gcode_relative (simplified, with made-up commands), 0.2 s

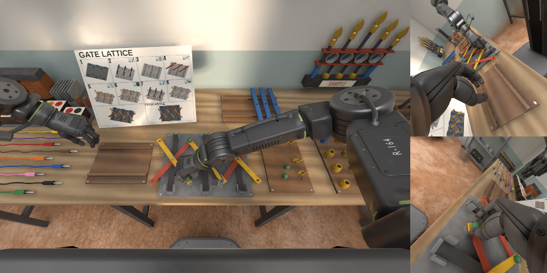R 344 59 41, 0 0 -100, 0 100 0, 10, tips 13 28 104, 20 50 106, 5 51 105, -8 35 47, -18 35 43. L 413 363 150, 0 0 -100, 0 100 0, 20, tips 13 -23 104, 20 -56 105, 6 -56 105, -8 -34 56, -18 -33 50. Base. Head 0 55. Camera 126 2 599, 57 0 -82, 0 -100 0

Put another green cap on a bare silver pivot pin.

T1 G91 G1 X0.0 Y0.0 Z-2.0 A0.0 B0.0 C0.0 S10.5
T1 M100 (thumb) 0.0 -7.0 2.0
T1 M100 (index) 0.1 4.0 1.0
T1 M100 (middle) 0.0 4.0 1.9
